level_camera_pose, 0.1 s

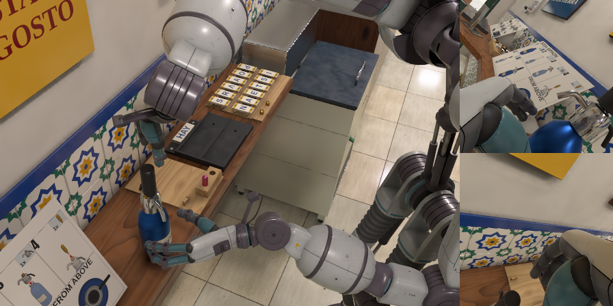R -143 663 746, 0 100 2, -38 -2 93, 50, tips 21 22 153, 34 93 154, 9 93 155. L -123 900 709, -85 20 49, 51 1 86, 104, tips 22 4 153, 30 -121 155, 6 -120 154. Base. Camera 1021, 2 67 74, 100 -3 0
R464666436500600502462498593050t500500500i500500500m500500500 L469725427415520549551501586104t500500500i500500500m500500500 B500500500

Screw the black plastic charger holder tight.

R470663440501600502451499587050 L475724424415520550551501586104
